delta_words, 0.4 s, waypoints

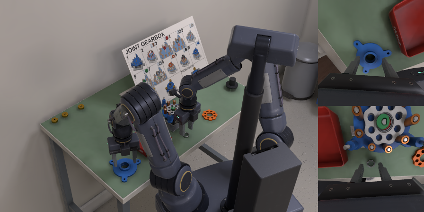R 110 1245 1278, 0 100 0, 69 0 72, 41. L -130 1241 1103, 0 100 0, 97 0 23, 63. Base. Camera 1282, 0 66 75, 100 0 0

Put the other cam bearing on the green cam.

R down 22 near 1 tipaway 0 L right 0 B500500500
